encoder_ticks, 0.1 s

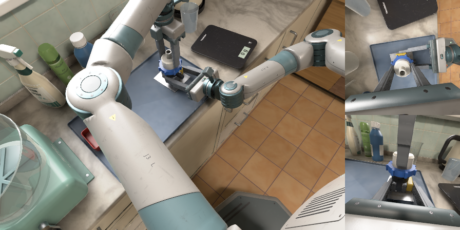R joints 60 29 -90 114 -13 -71 -93, 707 -30 973, 92 23 -30, 24 -97 0, 66. L joints 93 7 -89 64 93 -91 160, 711 -18 1059, 0 -2 -100, -98 -20 1, 57. Torso joints 768. Base. Camera 217 255 1650, 44 -22 -87, -57 -82 -8
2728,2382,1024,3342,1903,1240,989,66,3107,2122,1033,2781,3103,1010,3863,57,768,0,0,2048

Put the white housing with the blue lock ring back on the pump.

2730,2382,1025,3344,1909,1238,987,56,3108,2118,1028,2778,3099,1004,3864,47,768,0,0,2048
